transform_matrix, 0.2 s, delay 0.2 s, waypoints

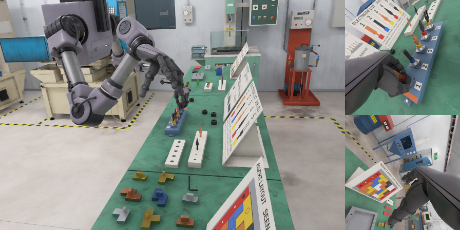R 483 -506 443, 2 -57 -82, 96 -23 19, 96, tips 15 -12 123, 26 105 124, 5 106 125, -16 106 122, -40 102 103. L 369 395 67, -1 1 -100, -78 62 1, 29, tips 16 -26 124, 23 -71 126, 5 -70 126, -12 -41 56, -28 -40 51. Base. Camera 670 -1210 666, -20 90 -38, 98 19 -6
right matrix: 0.295 0.955 0.025 0.483 0.786 -0.228 -0.574 -0.506 -0.543 0.189 -0.818 0.443; gripper: 0.096; thumb: 0.015 -0.012 0.123; index: 0.026 0.105 0.124; middle: 0.005 0.106 0.125; ring: -0.016 0.106 0.122; little: -0.040 0.102 0.103
left matrix: -0.623 -0.783 -0.009 0.369 -0.783 0.622 0.010 0.395 -0.003 0.013 -1.000 0.067; gripper: 0.029; thumb: 0.016 -0.026 0.124; index: 0.023 -0.071 0.126; middle: 0.005 -0.070 0.126; ring: -0.012 -0.041 0.056; little: -0.028 -0.040 0.051
base: 0.000 0.000 0.000

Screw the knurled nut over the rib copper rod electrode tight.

right matrix: 0.295 0.955 0.025 0.483 0.786 -0.228 -0.575 -0.506 -0.543 0.189 -0.818 0.444
left matrix: -0.185 -0.983 -0.002 0.370 -0.983 0.185 0.005 0.394 -0.004 0.003 -1.000 0.067; gripper: 0.034; thumb: 0.016 -0.023 0.124; index: 0.023 -0.074 0.126; middle: 0.005 -0.072 0.125; ring: -0.012 -0.042 0.056; little: -0.027 -0.040 0.051
